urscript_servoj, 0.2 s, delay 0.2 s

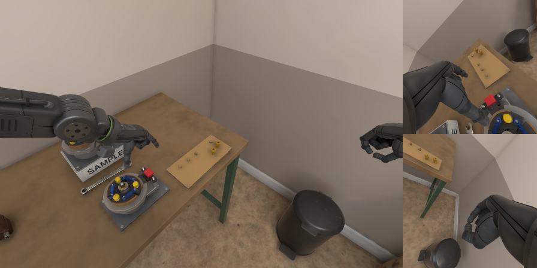R joints 122 101 -109 115 92 -66 -3, 420 -428 191, 0 0 -100, 95 31 0, 0, tips 15 32 90, 16 47 92, 5 37 62, -8 34 55, -18 33 50. L joints -46 134 34 120 95 -22 21, 480 148 146, -2 -2 -100, -72 69 0, 60, tips 13 10 103, 12 -89 104, 5 -37 63, -8 -34 55, -18 -33 50. Torso joints 665. Base. Camera 136 -4 541, 73 -2 -68, -3 -100 0
servoj([2.1290, 1.7598, -1.9084, 2.0127, 1.5987, -1.1583, -0.0536]) # right
rq_move(255) # right
set_thumb([0.015, 0.032, 0.090]) # right
set_index([0.016, 0.047, 0.092]) # right
set_middle([0.005, 0.037, 0.062]) # right
set_ring([-0.008, 0.034, 0.055]) # right
set_little([-0.018, 0.033, 0.050]) # right
servoj([-0.7969, 2.3431, 0.5903, 2.0920, 1.6651, -0.3919, 0.3636]) # left
rq_move(64) # left
set_thumb([0.013, 0.010, 0.103]) # left
set_index([0.012, -0.089, 0.104]) # left
set_middle([0.005, -0.037, 0.063]) # left
set_ring([-0.008, -0.034, 0.055]) # left
set_little([-0.018, -0.033, 0.050]) # left
set_torso([0.665])
set_base([0.000, 0.000, 0.0000])

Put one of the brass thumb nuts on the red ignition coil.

servoj([2.1293, 1.7605, -1.9079, 2.0140, 1.5983, -1.1588, -0.0531]) # right
set_thumb([0.014, 0.032, 0.091]) # right
servoj([-0.7762, 2.3058, 0.5817, 2.0834, 1.6861, -0.4144, 0.3309]) # left
rq_move(65) # left
set_thumb([0.013, 0.011, 0.104]) # left
set_little([-0.018, -0.033, 0.049]) # left
set_base([0.000, 0.000, -0.0002])
